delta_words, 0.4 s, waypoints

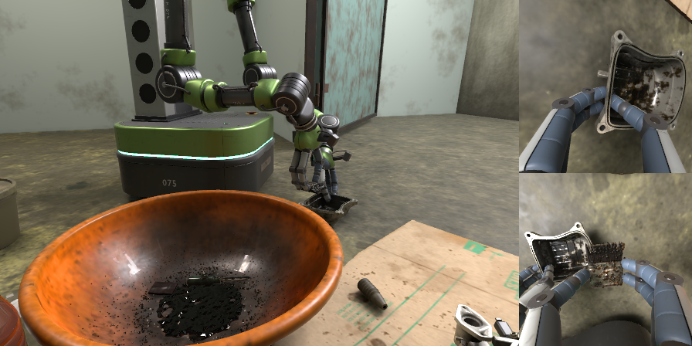R 127 261 780, 4 100 -6, -65 -2 -76, 44, tips 0 -30 145, 12 30 147, -12 31 147. L 211 353 909, 11 92 -38, -55 -26 -79, 2, tips 0 12 145, 12 -5 146, -12 -9 144. Camera 388, 0 29 96, 100 1 0

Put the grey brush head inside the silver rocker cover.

R right 52 down 60 away 60 cw 9 close 15t500510498i500492498m500492499 L right 0 tipaway 0 close 2t500493498i500510495m500508496
